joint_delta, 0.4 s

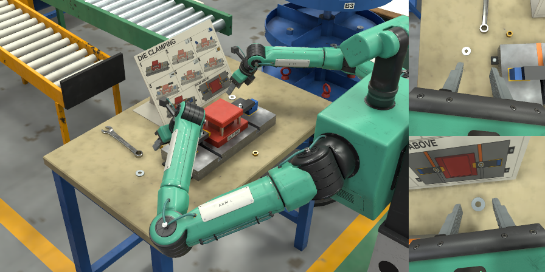R joints 69 40 -73 84 -123 70 40, 760 -254 51, 46 4 -89, 8 -100 0, 55. L joints 55 53 -49 120 -132 90 39, 615 279 155, 58 2 -82, -17 -97 -14, 48. Torso joints 656. Base. Camera -400 1186 1245, 53 -58 -62, -74 -67 -1

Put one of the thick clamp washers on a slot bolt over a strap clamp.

R492493497485494487496500 L500499500499500500500500 B500500500
